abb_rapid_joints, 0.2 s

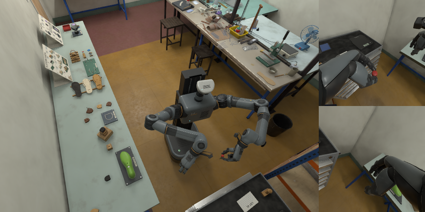R joints 120 83 -95 120 83 -108 112, 533 -287 1019, 3 -9 -100, 48 -87 9, 42, tips 16 18 124, 26 76 125, 6 76 125, -13 40 67. L joints 105 68 -82 92 -55 55 -137, 533 -15 1032, -30 -54 -78, -95 27 18, 5, tips 16 -30 123, 25 -59 125, 6 -44 67, -13 -41 60. Torso joints 444. Base. Camera 800 -545 2168, -56 16 -81, 27 96 0
T_ROB_R: MoveAbsJ [120.2,83.4,-95.4,120.3,83.4,-107.9,112.1], vmax, fine, tool0;
T_ROB_R: g_MoveTo 41.8;
T_ROB_R: Set_thumb [16.2,17.6,123.6];
T_ROB_R: Set_index [26.2,75.9,124.9];
T_ROB_R: Set_middle [5.6,75.9,124.5];
T_ROB_R: Set_ring [-13.1,40.0,66.5];
T_ROB_L: MoveAbsJ [105.2,68.3,-82.2,92.2,-54.6,55.4,-136.9], vmax, fine, tool0;
T_ROB_L: g_MoveTo 4.9;
T_ROB_L: Set_thumb [16.2,-29.9,123.2];
T_ROB_L: Set_index [24.6,-58.8,124.7];
T_ROB_L: Set_middle [5.6,-43.8,67.5];
T_ROB_L: Set_ring [-13.3,-41.4,60.1];
Set_torso [443.8];
Set_base [0.0,0.0,0.0];

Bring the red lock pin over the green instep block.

T_ROB_R: MoveAbsJ [120.1,83.6,-95.4,120.2,83.3,-107.7,111.8], vmax, fine, tool0;
T_ROB_R: g_MoveTo 41.7;
T_ROB_R: Set_thumb [16.3,17.5,123.3];
T_ROB_R: Set_index [26.0,75.6,124.9];
T_ROB_R: Set_middle [5.6,76.2,124.6];
T_ROB_R: Set_ring [-13.3,40.1,66.2];
T_ROB_L: MoveAbsJ [105.3,68.1,-82.3,92.1,-54.7,55.4,-136.7], vmax, fine, tool0;
T_ROB_L: g_MoveTo 0.0;
T_ROB_L: Set_thumb [17.3,-35.1,122.3];
T_ROB_L: Set_index [24.5,-54.4,123.4];
T_ROB_L: Set_middle [5.6,-43.9,67.2];
T_ROB_L: Set_ring [-13.5,-41.3,60.2];
Set_base [11.2,-0.3,-3.7];
